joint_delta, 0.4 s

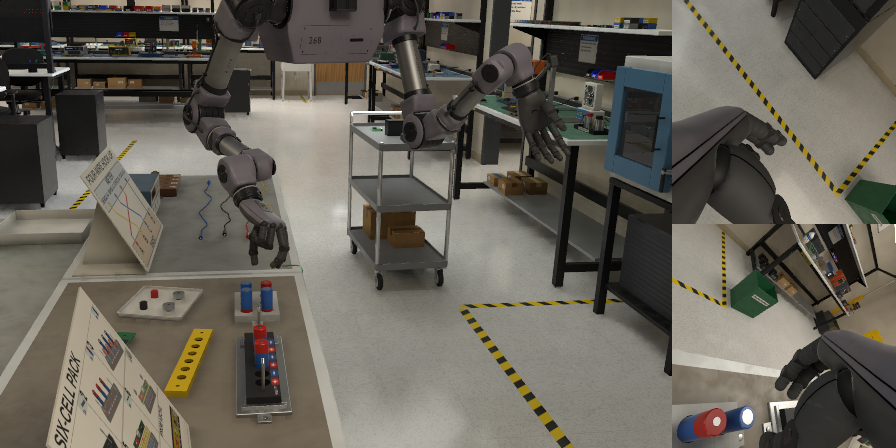R joints -37 9 116 9 -34 -30, 295 -310 131, 23 -26 -94, 89 45 9, 42, tips 15 18 124, 23 75 125, 5 76 125, -11 40 66, -27 38 59. L joints 17 0 114 -20 -106 141, 526 348 388, 81 -4 -59, 45 -61 66, 96, tips 15 12 123, 26 -105 124, 5 -106 125, -16 -106 122, -40 -102 103. Torso joints 766. Base. Camera 1660 -983 672, -81 51 -29, 53 85 2

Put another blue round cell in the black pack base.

R488465469536499335500t500500500i500500500r500501499l500500500 Lt500500500
